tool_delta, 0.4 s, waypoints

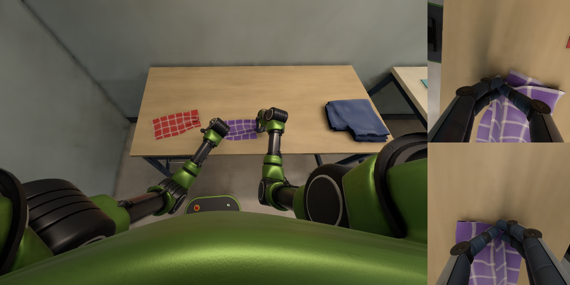R 275 819 475, 0 100 -2, 24 -2 -97, 0, tips 0 -8 145, 12 4 147, -12 7 146. L 12 821 420, 0 100 1, -19 0 98, 0, tips 0 10 144, 12 -3 146, -12 -3 146. Base. Camera 1660, 0 91 42, 100 0 0

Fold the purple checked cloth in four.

R498499468505500504500t500516492i500488494m500488495 L503509468501501501501t500488495i500509495m500509496 B500500500
